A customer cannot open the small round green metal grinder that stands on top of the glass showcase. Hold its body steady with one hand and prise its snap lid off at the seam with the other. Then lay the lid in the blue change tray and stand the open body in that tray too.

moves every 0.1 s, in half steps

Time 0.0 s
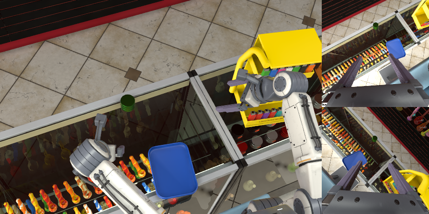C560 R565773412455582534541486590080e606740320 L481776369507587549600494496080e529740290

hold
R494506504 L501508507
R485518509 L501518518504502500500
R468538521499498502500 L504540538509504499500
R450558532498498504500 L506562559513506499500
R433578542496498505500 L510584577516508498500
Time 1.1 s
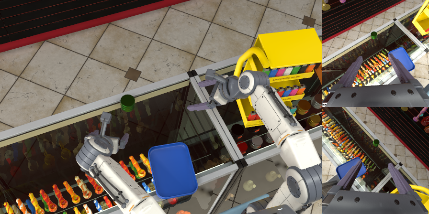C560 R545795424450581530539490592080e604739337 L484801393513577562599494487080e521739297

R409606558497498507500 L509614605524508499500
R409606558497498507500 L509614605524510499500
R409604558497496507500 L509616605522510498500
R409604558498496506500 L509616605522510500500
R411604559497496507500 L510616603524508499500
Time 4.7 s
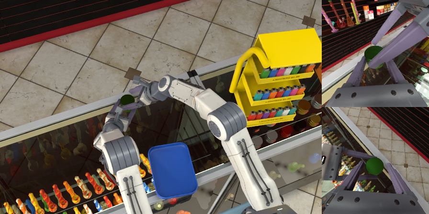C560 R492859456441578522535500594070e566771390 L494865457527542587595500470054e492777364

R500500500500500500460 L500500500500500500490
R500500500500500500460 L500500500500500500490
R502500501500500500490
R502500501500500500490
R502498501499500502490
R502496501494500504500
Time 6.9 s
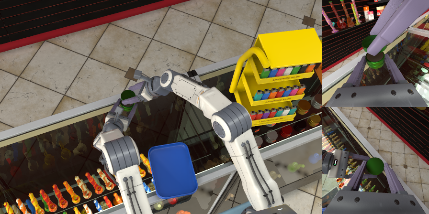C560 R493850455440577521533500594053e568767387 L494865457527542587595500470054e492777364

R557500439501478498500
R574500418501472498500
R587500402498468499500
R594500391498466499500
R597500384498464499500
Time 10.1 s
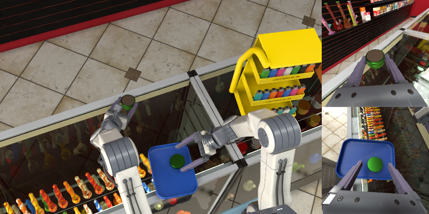C560 R543857397438577488481500598078e594745368 L495860456533542584593500463054e491774362

R578404489 L540464428500534500500
R570422487 L556484395500538500500
R556442490 L567494376500542500500
R533466494 L575498364500544500500
R517482496 L578500357500546500500
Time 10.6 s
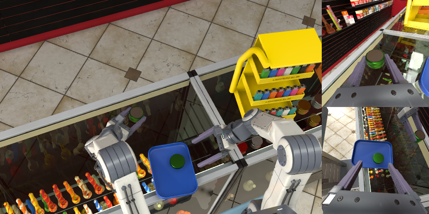C560 R554843396438577488481500598078e601740352 L503855440550543575583500444054e490767355

L578500355501546498500
L577502352501546498500
L577502352499546497500
L575502351500546500500
R500500500 L575500351500546500500
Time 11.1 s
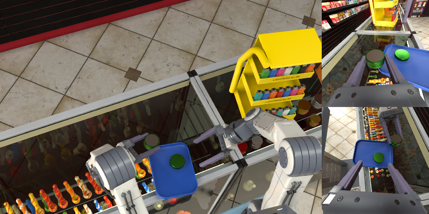C560 R556842395438577488481500598078e602740351 L519856410572542555561500421054e489762349

L575502353500546500500
L569506362500544500500
L560514380500542500500
L545528410500536500500
L530542443498532499500
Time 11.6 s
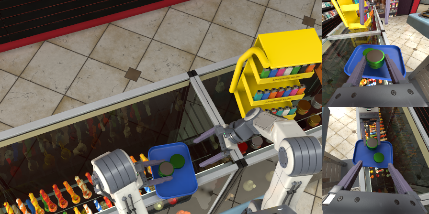C560 R556842395438578488481500598078e602740352 L532857385584543533536501407054e489760346

L514546471498522499500
L505542487500514500500
L502528496
hold
hold
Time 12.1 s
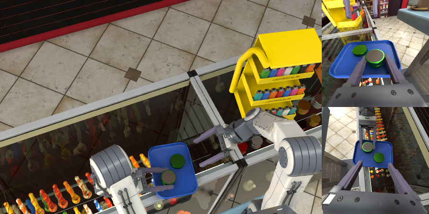C560 R556842395438578488481500598078e602740352 L534864381588542524527500404054e486766352

L500506500499500502500
hold
hold
L500506500499500502516
hold
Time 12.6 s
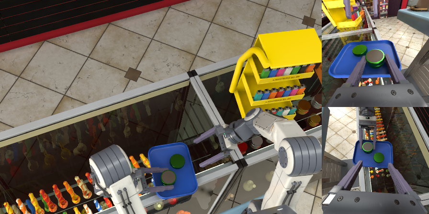C560 R556842395438578488481500598078e602740352 L534864381588541524527500404056e486766352

L500504500
hold
L498496499
L492488499500500504500
L483474495500500506500
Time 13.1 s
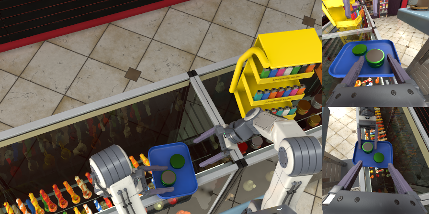C560 R556842395438578488481500598078e602740352 L533864381587543524526500404070e486766352

L468454489497500512503
L454438479495500517506
L437424468491500527500
L427416457491500533503
L426420455490500535500
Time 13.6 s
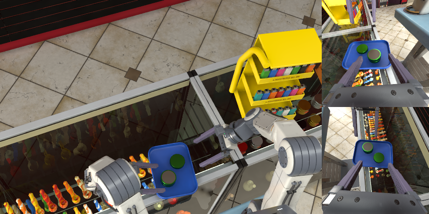C560 R556842395438577488481500598078e602740352 L523851376580556522527500404079e492752337

L431428457491500533500
L446446467492500525500
L461460478494500519500
L477476487
hold
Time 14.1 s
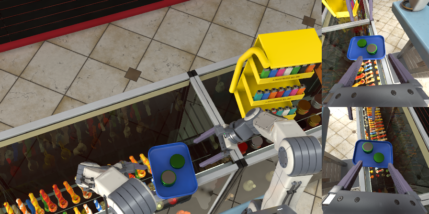C560 R556842395438577488481500598078e602740352 L514842370571568520527500404079e500744321

hold
hold
hold
hold
hold
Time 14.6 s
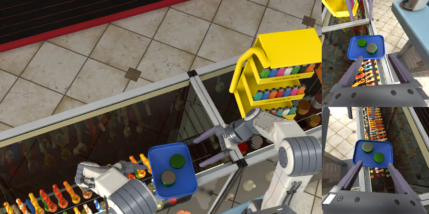C560 R556842395438578488481500598078e602740352 L514842370570568520527500404079e501743320

hold
hold
hold
